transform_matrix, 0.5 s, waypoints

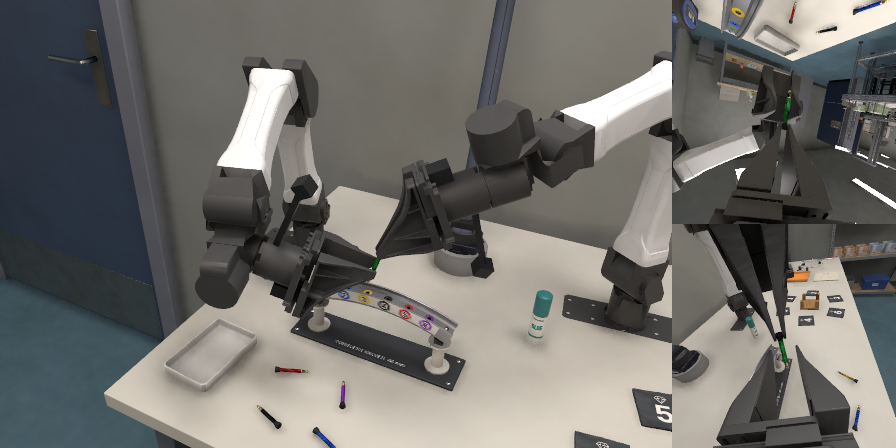R 362 -65 206, -20 93 -30, 97 23 6, 30. L 355 -46 231, 37 -85 -37, 92 39 1, 8. Camera 966 140 651, -79 -33 -51, -39 92 0
right matrix: -0.124 0.972 -0.202 0.362 0.284 0.229 0.931 -0.065 0.951 0.058 -0.305 0.206; gripper: 0.030
left matrix: -0.131 0.921 0.367 0.355 0.343 0.389 -0.855 -0.046 -0.930 0.014 -0.366 0.231; gripper: 0.008

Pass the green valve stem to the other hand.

right matrix: -0.032 0.999 -0.021 0.407 0.336 0.031 0.941 -0.128 0.941 0.023 -0.337 0.216
left matrix: -0.145 0.924 0.353 0.347 0.403 0.381 -0.832 -0.059 -0.904 0.021 -0.427 0.223; gripper: 0.000
